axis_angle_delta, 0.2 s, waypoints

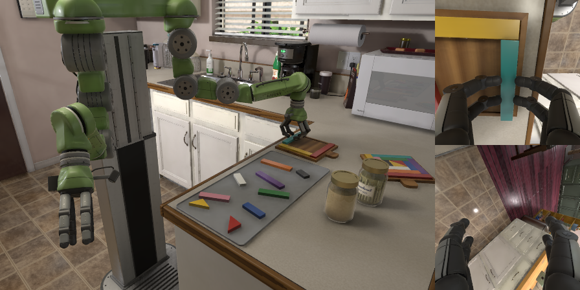R 468 -462 1090, 51 -35 -79, 72 -32 61, 126, tips 18 -74 147, 18 74 147, -18 74 147, -18 -74 147. L 423 540 987, 0 1 -100, -100 4 0, 18, tips 18 18 131, 18 -16 131, -18 -17 130, -18 18 131. Base. Camera 1008 -638 1517, -61 68 -41, 75 66 0

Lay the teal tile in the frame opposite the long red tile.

right position: 0.0 0.0 0.0; rotation: 0.82 0.57 0.04 0.1; index: 0.0 0.0 0.0; middle: 0.0 0.0 0.0; ring: 0.0 0.0 0.0
left position: 0.0 -0.1 -0.3; rotation: 0.64 -0.62 -0.45 0.1; gripper: 0.4; thumb: 0.0 -0.5 -0.3; index: 0.0 1.0 -0.5; middle: 0.0 0.9 -0.5; ring: 0.0 -1.2 -0.6
base: 0.0 0.0 0.0
